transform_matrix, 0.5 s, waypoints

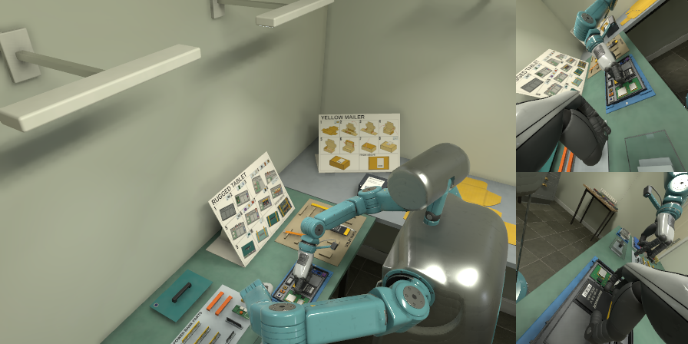R 418 25 8, -7 2 -100, 1 100 2, 27, tips 16 19 107, 16 76 108, 6 45 63. L 457 219 71, 0 0 -100, -42 91 0, 0, tips 21 -44 80, 17 -47 124, 6 -43 74. Base. Camera 14 922 1145, 46 -70 -55, -84 -54 -2
right matrix: -0.997 0.011 -0.070 0.418 0.010 1.000 0.020 0.025 0.071 0.020 -0.997 0.008; gripper: 0.027; thumb: 0.016 0.019 0.107; index: 0.016 0.076 0.108; middle: 0.006 0.045 0.063
left matrix: -0.906 -0.423 0.005 0.457 -0.423 0.906 -0.003 0.219 -0.003 -0.005 -1.000 0.071; gripper: 0.000; thumb: 0.021 -0.044 0.080; index: 0.017 -0.047 0.124; middle: 0.006 -0.043 0.074
base: 0.000 0.000 0.000

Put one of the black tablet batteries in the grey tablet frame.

right matrix: -0.997 0.010 -0.074 0.417 0.008 1.000 0.021 0.024 0.074 0.020 -0.997 0.007; gripper: 0.032; thumb: 0.015 0.013 0.110; index: 0.015 0.081 0.111; middle: 0.006 0.043 0.066
left matrix: -0.906 -0.424 0.004 0.457 -0.424 0.906 -0.006 0.219 -0.001 -0.007 -1.000 0.071; thumb: 0.021 -0.044 0.081; index: 0.017 -0.049 0.125
